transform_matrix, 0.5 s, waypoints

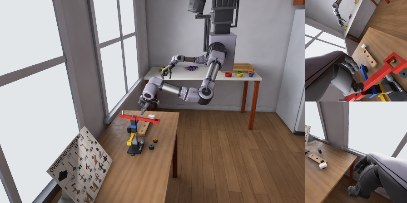R 460 -352 299, -8 46 -88, 99 17 0, 48, tips 15 16 124, 23 78 126, 5 79 125, -11 40 66, -27 38 59. L 515 446 297, 44 1 -90, -5 100 -1, 36, tips 15 -21 124, 23 -73 125, 5 -72 125, -11 -40 65, -27 -38 58. Base. Camera 178 1701 897, 19 -90 -38, -98 -19 -5
right matrix: -0.149 0.986 -0.081 0.460 0.870 0.170 0.464 -0.352 0.471 -0.002 -0.882 0.299; gripper: 0.048; thumb: 0.015 0.016 0.124; index: 0.023 0.078 0.126; middle: 0.005 0.079 0.125; ring: -0.011 0.040 0.066; little: -0.027 0.038 0.059
left matrix: -0.898 -0.053 0.436 0.515 -0.054 0.998 0.011 0.446 -0.436 -0.013 -0.900 0.297; gripper: 0.036; thumb: 0.015 -0.021 0.124; index: 0.023 -0.073 0.125; middle: 0.005 -0.072 0.125; ring: -0.011 -0.040 0.065; little: -0.027 -0.038 0.058
base: 0.000 0.000 0.000

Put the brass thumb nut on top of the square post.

right matrix: -0.137 0.988 -0.074 0.459 0.872 0.155 0.464 -0.353 0.470 -0.001 -0.883 0.299; thumb: 0.015 0.015 0.124; index: 0.024 0.078 0.126
left matrix: -0.852 -0.391 0.348 0.488 -0.393 0.917 0.068 0.398 -0.346 -0.079 -0.935 0.283; gripper: 0.050; thumb: 0.015 -0.014 0.124; index: 0.024 -0.079 0.125; middle: 0.005 -0.079 0.125; ring: -0.011 -0.041 0.066; little: -0.027 -0.038 0.059
